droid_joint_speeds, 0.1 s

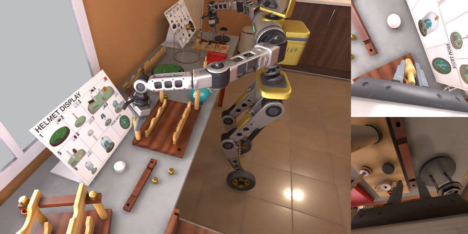R joints 76 76 -94 42 -86 89 -26, 304 -676 87, -25 4 -97, -14 -99 0, 35. L joints 82 45 -88 38 -100 71 -140, 594 510 112, 19 18 -97, 70 -71 0, 23. Torso joints 404. Base. Camera 301 1150 785, 13 -73 -67, -98 -18 0

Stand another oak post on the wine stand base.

[0.00, 0.00, 0.00, 0.00, -0.01, 0.00, 0.01, 0.68, -0.03, -0.03, 0.00, -0.06, 0.01, -0.03, -0.03, 1.00, 0.000, 0.000, 0.000, 0.00]
